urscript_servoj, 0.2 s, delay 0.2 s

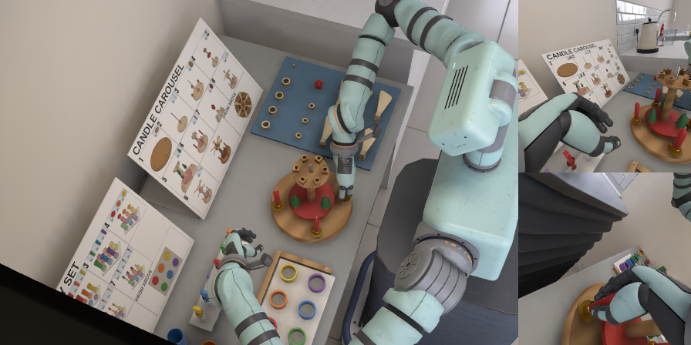R joints 66 53 -89 123 89 -43 -13, 286 -49 868, 1 1 -100, -25 97 1, 6, tips 13 30 105, 19 48 105, 3 49 105. L joints 35 73 -36 110 125 -57 21, 424 198 991, -34 -51 -79, -84 55 1, 16, tips 13 -25 105, 18 -54 105, 3 -53 105. Torso joints 288. Base. Camera 105 699 2453, 23 -41 -89, -93 -35 -8
servoj([1.1545, 0.9168, -1.5448, 2.1527, 1.5503, -0.7528, -0.2352]) # right
rq_move(236) # right
set_thumb([0.013, 0.030, 0.105]) # right
set_index([0.019, 0.048, 0.105]) # right
set_middle([0.003, 0.049, 0.105]) # right
servoj([0.6133, 1.2658, -0.6230, 1.9169, 2.1803, -0.9938, 0.3675]) # left
rq_move(204) # left
set_thumb([0.013, -0.025, 0.105]) # left
set_index([0.018, -0.054, 0.105]) # left
set_middle([0.003, -0.053, 0.105]) # left
set_torso([0.288])
set_base([0.000, 0.000, 0.0000])

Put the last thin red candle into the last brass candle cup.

servoj([1.1539, 0.9172, -1.5451, 2.1521, 1.5498, -0.7524, -0.2364]) # right
rq_move(225) # right
set_thumb([0.013, 0.028, 0.105]) # right
set_index([0.019, 0.050, 0.105]) # right
set_middle([0.003, 0.050, 0.105]) # right
rq_move(203) # left
set_index([0.018, -0.053, 0.106]) # left
set_base([0.000, 0.000, 0.0001])
